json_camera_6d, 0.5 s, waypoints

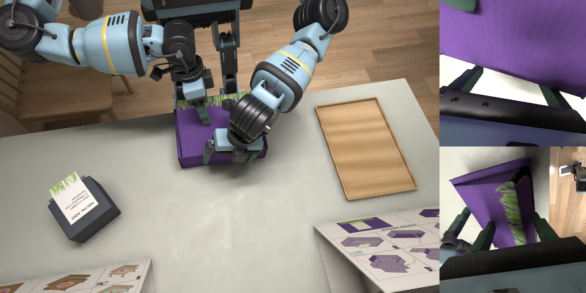R -40 -100 786, 22 58 79, -12 -78 61, 71. L 22 31 786, -20 45 87, 97 -2 24, 109. Base. Camera 784, -2 -42 -91
{"right": {"position": [-0.040, -0.100, 0.786], "rotation": [-0.968, 0.228, 0.103, -0.119, -0.784, 0.609], "gripper": 0.071}, "left": {"position": [0.022, 0.031, 0.786], "rotation": [-0.127, -0.894, 0.430, 0.971, -0.023, 0.238], "gripper": 0.109}, "base": [0.000, 0.000, 0.000]}

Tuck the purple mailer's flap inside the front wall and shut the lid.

{"right": {"position": [-0.042, -0.101, 0.811], "rotation": [-0.971, 0.206, 0.118, -0.135, -0.888, 0.439], "gripper": 0.070}, "left": {"position": [0.022, 0.031, 0.787], "rotation": [-0.113, -0.897, 0.428, 0.972, -0.011, 0.234], "gripper": 0.110}, "base": [0.000, 0.000, 0.000]}
